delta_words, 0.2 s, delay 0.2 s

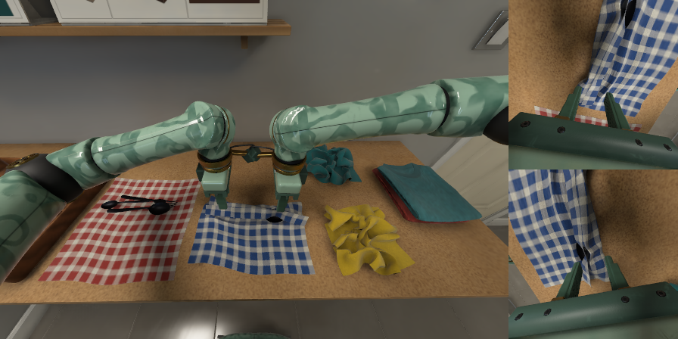R 68 377 256, -2 100 -4, 2 4 100, 40. L -81 372 260, 0 100 -3, 0 -3 -100, 40. Base. Head 0 46. Camera 1264, 0 72 70, 100 0 0

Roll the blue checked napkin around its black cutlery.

R right 4 down 1 near 3 tipaway 0 close 3 L right 5 down 4 tipaway 0 close 2 B500500500
